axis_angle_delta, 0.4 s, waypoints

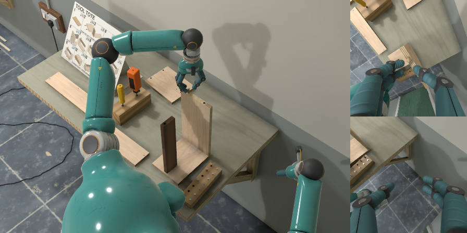R 586 -94 215, 22 49 -85, 91 -42 -1, 60, tips 0 -39 146, 12 38 147, -12 38 147. L 431 338 360, -2 5 -100, 94 -33 -4, 18, tips 0 18 146, 12 -17 147, -12 -17 147. Base. Camera -202 -713 1605, 31 58 -76, 86 -50 -3

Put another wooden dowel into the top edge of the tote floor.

right position: 0.0 0.0 0.0; gripper: 6.0; thumb: 0.0 0.0 0.0; index: 0.0 0.0 0.0; middle: 0.0 0.0 0.0
left position: 1.6 -14.2 -1.8; rotation: -0.07 -0.15 0.99 2.5; gripper: 1.7; thumb: 0.0 0.0 0.0; index: 0.0 0.0 0.0; middle: 0.0 0.1 0.0
base: 0.0 0.0 0.0
